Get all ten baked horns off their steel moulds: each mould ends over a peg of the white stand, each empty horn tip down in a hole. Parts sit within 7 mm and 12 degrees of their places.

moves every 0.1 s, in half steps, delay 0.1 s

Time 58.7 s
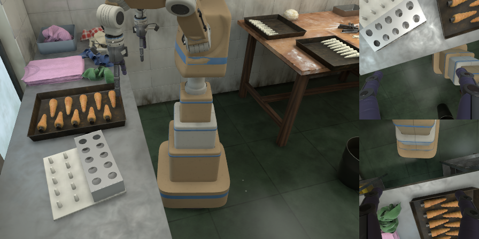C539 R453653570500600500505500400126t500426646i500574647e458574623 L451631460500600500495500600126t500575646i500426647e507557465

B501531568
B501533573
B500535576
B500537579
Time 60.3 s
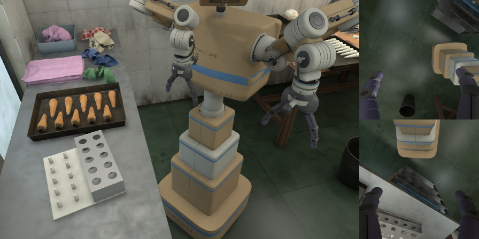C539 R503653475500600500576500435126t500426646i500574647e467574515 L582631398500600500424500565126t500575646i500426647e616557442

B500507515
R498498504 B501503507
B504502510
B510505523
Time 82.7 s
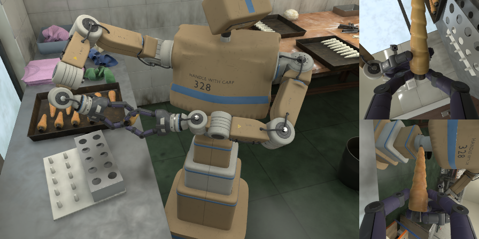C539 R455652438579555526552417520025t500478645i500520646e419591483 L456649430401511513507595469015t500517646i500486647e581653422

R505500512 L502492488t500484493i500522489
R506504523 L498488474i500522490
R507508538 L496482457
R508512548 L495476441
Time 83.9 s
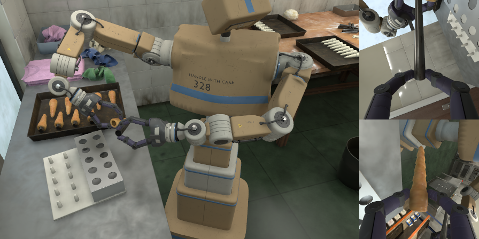C539 R437666447574566486567431526025t500478645i500520646e407597512 L454643411401511513507595469014t500517646i500486646e576642420

R462510443455514528500
R470504441455512528500
R478498440456512527500
R483496439456512527500
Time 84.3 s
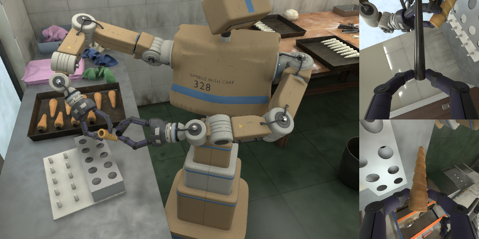C539 R429668433558570458581456538025t500478645i500520646e405602519 L454643410401511513507595469014t500517646i500486646e576642420

R488494434456510527500
R489490431457508525500
R492490430458510523500
R496494432458510523500
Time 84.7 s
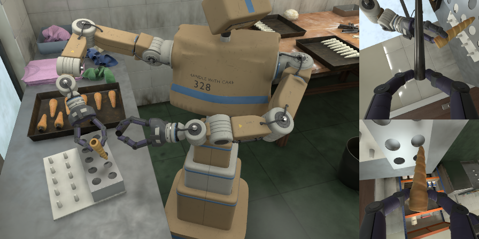C539 R426668417542562434589484542025t500478645i500520646e404608520 L454643410401511513507595469014t500517646i500486646e576642420

R496500439465508518500
R495506450474506511500
R497504471486502506500
hold
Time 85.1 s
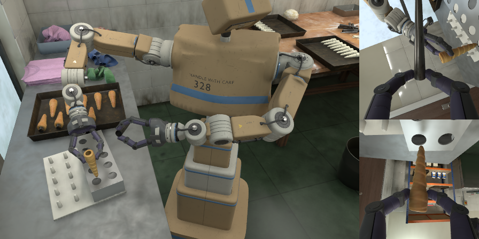C539 R425669406534552422592500540025t500478645i500520646e403609515 L454643410401511513507595469014t500517646i500486646e576642420

hold
hold
hold
R504496502499502502500
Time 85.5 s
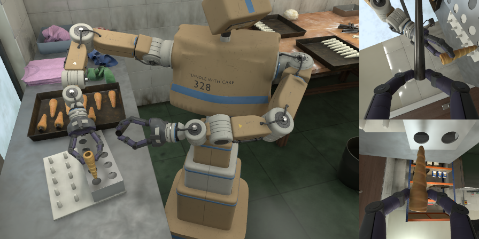C539 R425669406534551421592500540025t500478645i500520646e403609515 L454643410401511513507595469014t500517646i500486646e576642420

R503504504 L504502500512496499500
R503516504501500503500 L506508501532488499500
R503530504 L506516501548482499500
R503540504 L506522501555480500500
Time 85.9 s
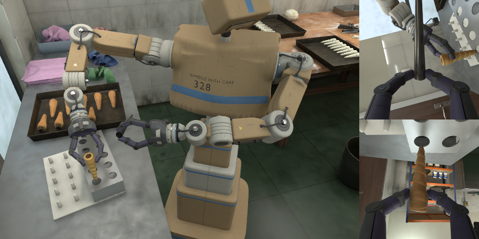C539 R425673406533552421592501540025t500478645i500520646e403610513 L454645410401510507509599490014t500517646i500486646e577647421

R503548504 L508526502555480502500e505552521
R504554502 L509526500554480506500
R504550502 L509528500553480508500
R503540504 L507526499553482508500
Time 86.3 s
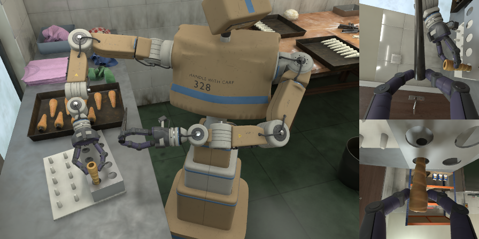C539 R425685406533552421592501540025t500478645i500520646e403614508 L455651409400506496504595532014t500517646i500486646e579660427

R501522503 L506520501539486507500e501528519
R501508503 L504506502518494505500e507492490
Le511468472
R504496502 L504496500500500500500e510460469
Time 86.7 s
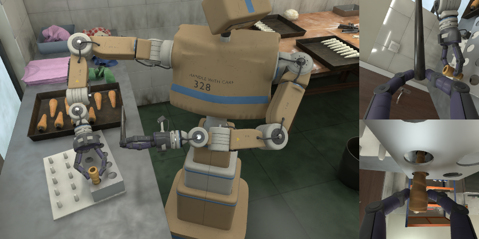C539 R425688406533552421592501540025t500479645i500520646e403615506 L455654409401504491499587549014t500517646i500486646e580661426

Le506458472
Rt500505499 Le503454474
Rt500502500i500497499 L504506500514496503500e501482489
Rt500499500i500501500 L506518501535490507500
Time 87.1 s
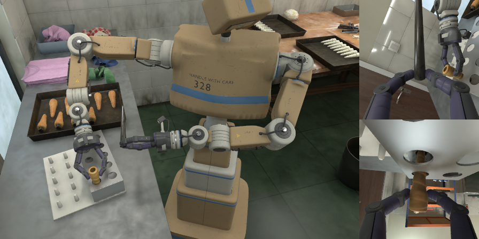C539 R425688406533552421592501540025t500478646i500520646e403615506 L456655409401503490498585552014t500517646i500486646e582654421

Rt500497500i500503500 L508524502544488512500
Rt500495500i500504500 L506526501545486513500
Rt500490500i500510500 L507524499545486513500
Rt500493500 L507524499544488515500
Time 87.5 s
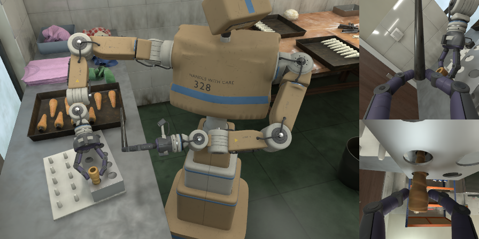C539 R425688406533552421592501540036t500473646i500525646e403615506 L457661408402500481485562577014t500517646i500486646e582664428

R502478505 L507524499542490515500e494534533
R502454510499498502500 L507524499539490516500e494526528
R505428507498494504500 L506522501536490517500e491524529
R513410498498490504500t500502500i500498500 L506520501534492516500
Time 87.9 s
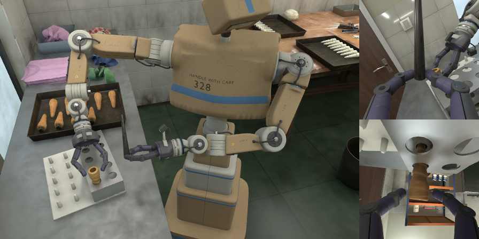C539 R425680407534552421591503541046t500469646i500532647e403612511 L457666407404495473473534590014t500517646i500486646e581671434

R523394487499486506500i500496500 L507518499533492515500
R536388483499482506500t500501500i500499500 L507516499531494514500
R529420488500486504500t500502500i500497500 L504510500519496510500e494502508
R513464498t500501500i500499500 L504502502507498504500e496486486
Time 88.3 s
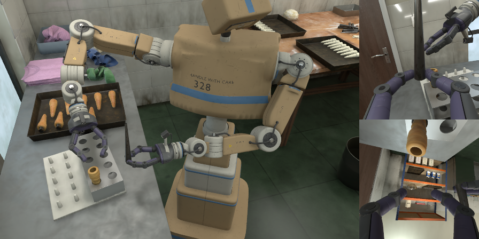C539 R430660405540553425586507551042t500470646i500529647e405603512 L458670407406492467466511594014t500517646i500486646e580675440

R506486501t500502500i500496499 L502498501e498482483
R525462504504496502500i500498500 L504504502509498505500e495496497
R550422509509490505500t500504500i500495500 L506510501521496511500
R569412523515492506500t500504500 L506508501519496510500e491506513
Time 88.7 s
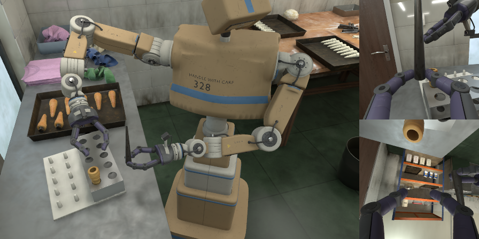C539 R435651405542555428584506554037t500473646i500526646e407597512 L458672407407491465465501594014t500517646i500486646e580675439

R577428539522500505500t500504500i500496500
R574462540524504506500t500501500i500498500
R570490531522502505500t500504499i500493498
R547502518516500504500t500501500i500499500
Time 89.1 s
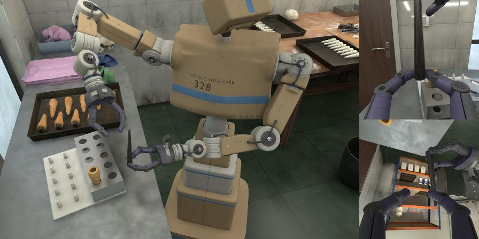C539 R451642413539568438584501554028t500476646i500522646e414584512 L459673407407491464464497593014t500517646i500486646e580675439

R519500508t500504499i500495499
Rt500499501i500501501
Rt500503500i500495499
Rt500499501i500503501
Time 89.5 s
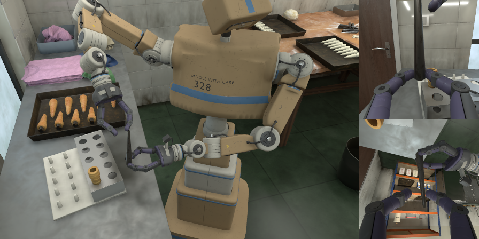C539 R453643414538570440584500554024t500478646i500519646e415582512 L458673407407491464464498593014t500517646i500486646e580675439

hold
L504496500
R506496501 L506496501
hold
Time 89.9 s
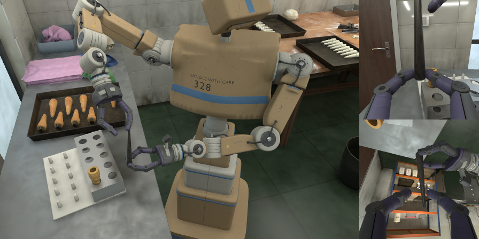C539 R453642414538570440584500554026t500478646i500521646e415582511 L459672406407491464464498593014t500517646i500486646e580675439

hold
hold
R508502498497494505500
R516508495493488510500
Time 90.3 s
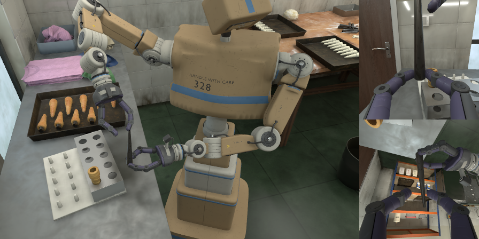C539 R454643413538570440583502555027t500478646i500521647e415582511 L459673407407491464464498593014t500517646i500486646e580675439

R520510493491486513500
R519510494493486512500
R514506496495492509500
R509506496
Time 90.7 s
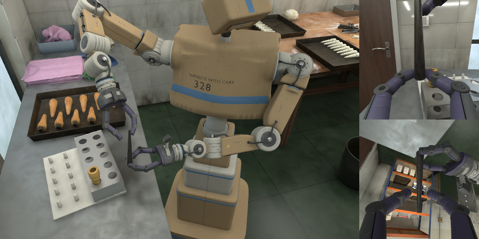C539 R457645411538570440577511562027t500478646i500521647e416581508 L459673406407491464464498593014t500517646i500486646e580675439

R510510490
R513516484
R513518484
R511512488 Lt500484493i500521491
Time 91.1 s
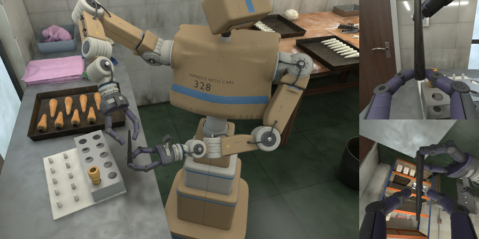C539 R459649408538570440577512562027t500478646i500521647e417581503 L459673406407491464464498593014t500517646i500486646e580675439

R507504495
hold
R503498504
Rt500505500i500495500
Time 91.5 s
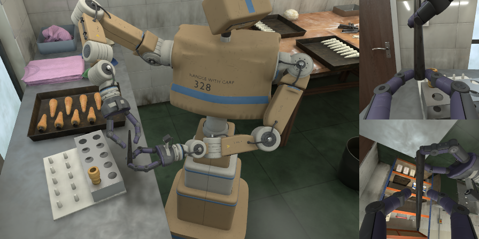C539 R460650407538570440577512562027t500478646i500521647e417581501 L459672407407491464464498593014t500517645i500486647e580675439

hold
Rt500505500i500495500
Rt500505500i500495500
Rt500505500i500495500
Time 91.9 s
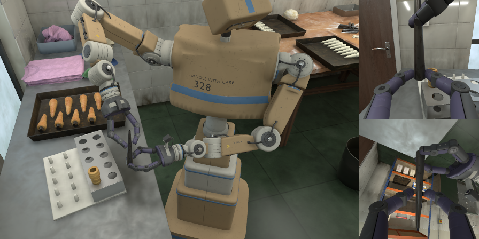C539 R460650407538570440577512562015t500484646i500516647e417581501 L459673406407491464464498593014t500517645i500486647e580675439

Rt500505500i500495500
Rt500505500i500495500
Rt500501500i500499500
Rt500504498i500494497
Rt500506497i500490496
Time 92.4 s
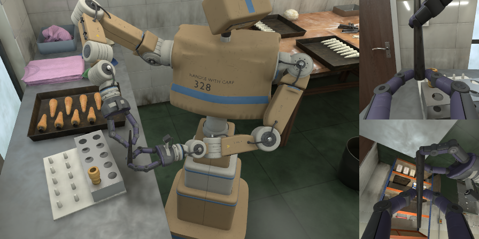C539 R460650407538570440577512562009t500488647i500513647e417581501 L459673406407491464464498593014t500517645i500486647e580675439

hold
hold
Rt500506498
hold
hold
R501496503
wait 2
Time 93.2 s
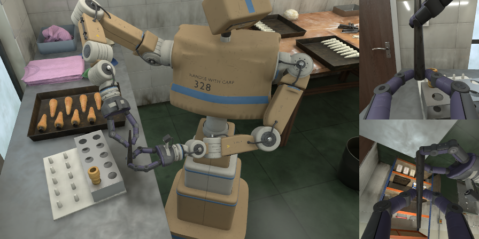C539 R459650408538570440577512562007t500489646i500512647e417581502 L459672406407491464464498593014t500517645i500486647e580675439

hold
Lt500492497i500511496
Lt500501500i500501500
Lt500502500i500498500
Lt500504500i500496500
Lt500510500i500488500
Lt500510500
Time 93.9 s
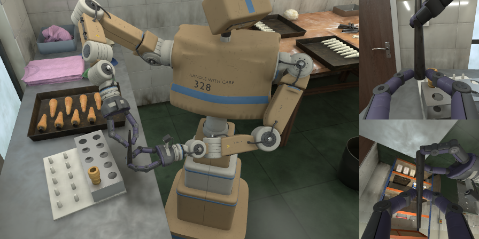C539 R459650408538570440577512562007t500489646i500512647e417581502 L459672406407491464464498593021t500520646i500483647e580675439

Lt500505500
Li500497499
R486492497501506494500
R452482488501520485500 L505496503
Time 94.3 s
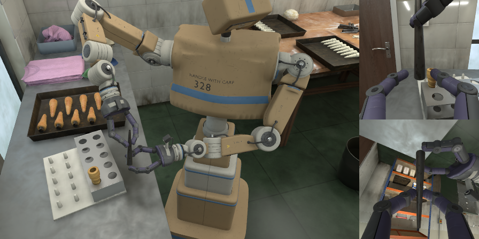C539 R459650407538570440578511562007t500489646i500512647e417582502 L459672406407491464464498593038t500528646i500473647e580675439

R426480481502532476500 L511498506
R415490477502540471500 L520500509
R410504477503542474500 L538500514
R405514474501544478500 L555502520
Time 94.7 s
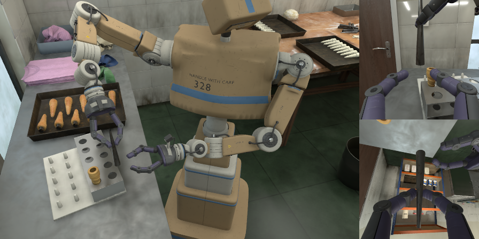C539 R442648402534564432591494540007t500489646i500512647e411589506 L462673408407491464464498593038t500527646i500473646e585677439

R405522474500544484500 L549502519
R404532476500542491500 L526500511
R405542479503540499500
R407550479505538507500
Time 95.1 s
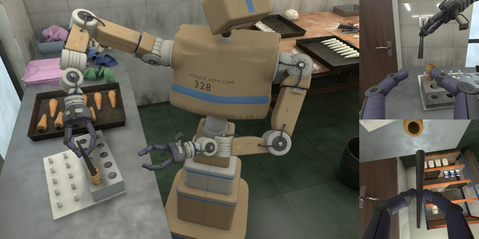C539 R420654396518562424598484510007t500489646i500512647e409594504 L470674411407491464464498593038t500527646i500473646e591680439

R413560481506534514500
R425566483506530519500
R437570487507524520500
R451568490508516515500
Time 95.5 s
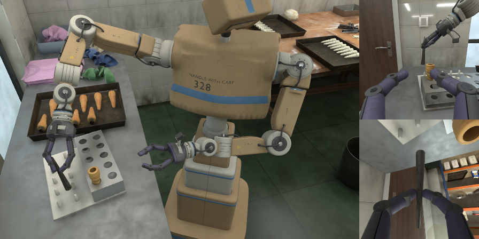C539 R400669392493566425599494486007t500489646i500512647e410597494 L469674410407491464464498593038t500527646i500473646e591680439

R472550494504508509500
R491522500
R502502501499502502500
hold
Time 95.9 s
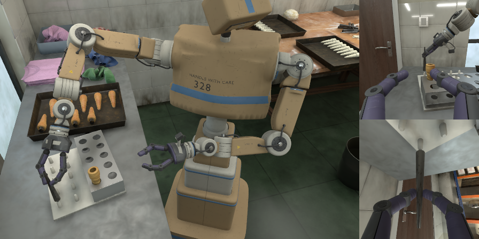C539 R394678391486568428598500480007t500489646i500512647e411600490 L469674411407491464464498593038t500527646i500473646e591680439

hold
R502498501
R501506503
R501526503
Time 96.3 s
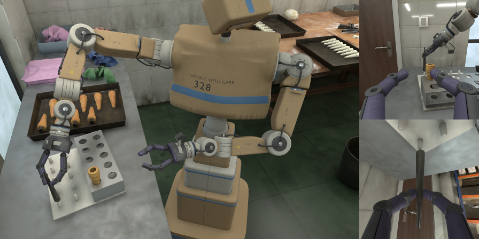C539 R394679390485568428598500480007t500489646i500512647e411601489 L469674411407491464464498593038t500527646i500473646e591680439

R501542503 L504496502498500499500
R504538502 L504496502489502494500
R504526502 L504494505480502491500
R504512502 L504490505474502489500
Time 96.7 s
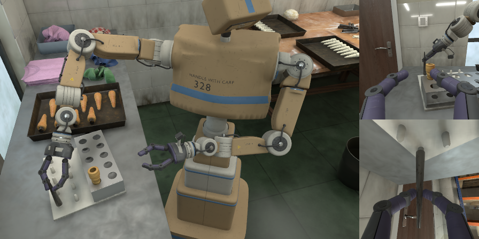C539 R394687390485568428598500480007t500489646i500512647e410606486 L469673411407491465465504594038t500527646i500473646e592679437

Rt500505498i500493497 L504490505474502486500e503478474
Rt500502499i500498499 L505490507475504487500
R503492506500502500500t500499500i500501500 L505490507474504489500
R504474522501504498500t500497500i500503500 L505490507474504489500
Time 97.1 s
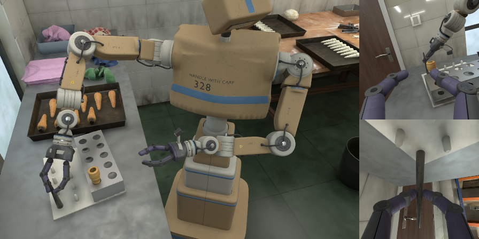C539 R394688390485568428598500480008t500488646i500513647e410606487 L470672412405494469468525591038t500527646i500473646e593675432

R502452542504508497500t500495500i500505500 L504488509474504489500
R499450565509512496500t500491500i500508500 L504488509474504489500
R498460580513516493500t500493500i500505500 L503490506473504490500
R494470592516522491500t500496500 L503490506473504490500
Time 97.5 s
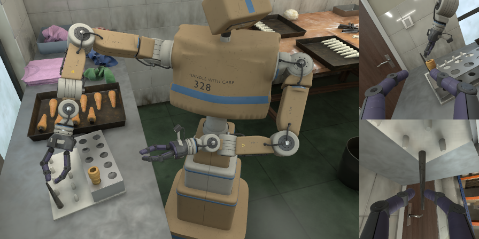C539 R394680401482571432596498473021t500481646i500519647e408599499 L470670413404497472474545585038t500527646i500473646e594671429

R494478596518524492500 L504490509474504489500
R496482600519526490500 L504488509474506489500e501472478
R496488600518530487500t500499500i500502500 L504488509473506490500e501472478
R495492602518532487500e505486546 L503488506473506490500e499474481
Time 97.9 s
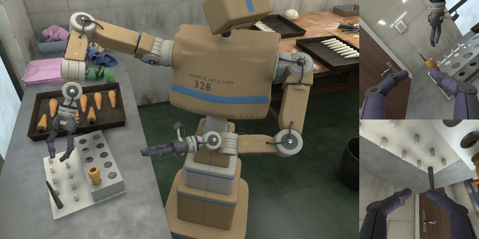C539 R392676422477580444589495455024t500479646i500520647e407596513 L470669415403499476481563575038t500527646i500473646e595666425

R496494605519534485500t500497500i500503500 L503490506473506490500e500476484
R498496606517536484500 L504488509473506490500e500476484
R500498602516538486500t500496500i500504500 L504488509475506491500e499478486
R499500604517540484500 L502488508472506492500e499476486
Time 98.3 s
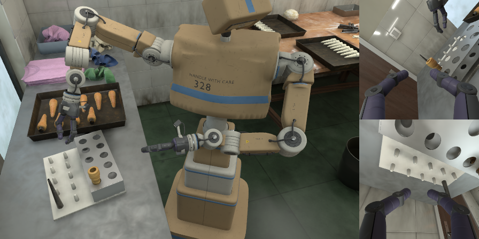C539 R391676444474588461575493434030t500476646i500523647e408595524 L471667416402502480489578561038t500527646i500473646e596661421

R500500602516542483500t500496500i500504500 L502488508472506492500e499474486
R501502605514544482500 L502488508474508493500e496474486
R502504606514546482500t500496500i500504500 L502488508474508493500e498474487
R502504606514550482500 L502488508472506492500e498474487
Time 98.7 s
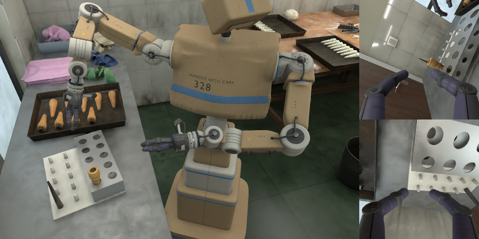C539 R391677466476594478549492413038t500472646i500527647e411593534 L470665418401504485497589545038t500527646i500473646e596656418

R503504604514550482500 L502490510472506492500e497476489
R506506603511552483500 L502490508473508495500e497474489
R507506601511552483500 L502488508473508495500
R509506598509552482500 L502488508473508495500
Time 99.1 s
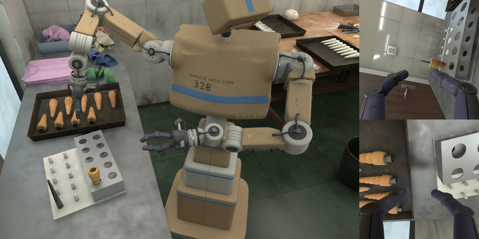C539 R391679488483598493513496401043t500470646i500529647e416590543 L470664420401506489503597525038t500527646i500473646e595651416

R509508598509554482500 L500488509472508494500
R509508593509554484500 L500490509472508494500
R510508592508554486500 L500490509473510495500
R513508591506554485500 L500488509475510496500
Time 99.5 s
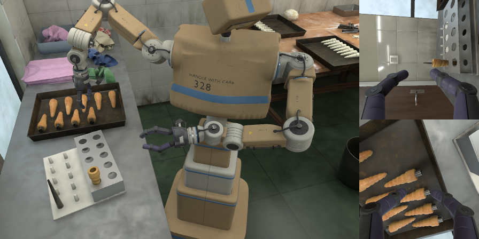C539 R393682509495600504472502404043t500470646i500530647e421588551 L470662421401509493509600504038t500527646i500473646e595645414

R513510591506554485500 L500488509472508497500
R513512593506554485500 L497490510472508497500
R515512590505554487500 L495490509474510497500
R516514588505554487500 L491490509474510497500
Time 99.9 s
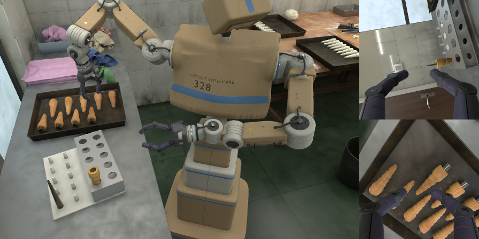C539 R396685529509599507436511424043t500470646i500530647e427588557 L469660423401511498511598483038t500527646i500473646e593641413

R516516588505552487500 L490490506475510496500e480470499
R519520592504552488500 L494494506483506498500e487478500
R520524590503550490500
R523528585502544492500 L504496502
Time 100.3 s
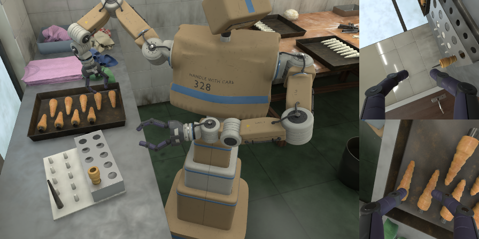C539 R399689549520598503413519455043t500470646i500530647e430591563 L467659424401513502512594468038t500527646i500473646e591637413

R520530572501536494500
R513520543502520496500
hold
hold
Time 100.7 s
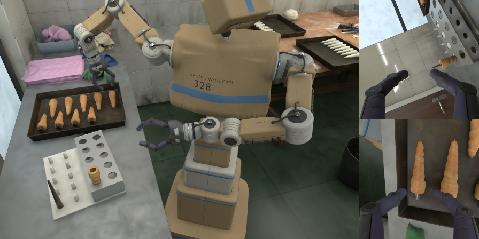C539 R403695561525597499406524475043t500470646i500530647e431595567 L467659424401513502512594468038t500527646i500473646e591637413

R502496501
R502500501500500500500
R510516498
R516534495
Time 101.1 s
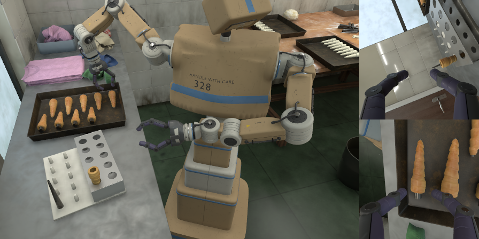C539 R403696561525597499406524475043t500470646i500530647e431595567 L467659424401513502512594468038t500527646i500473646e591637413

R518544496
R516544500
R512538502
R511530501
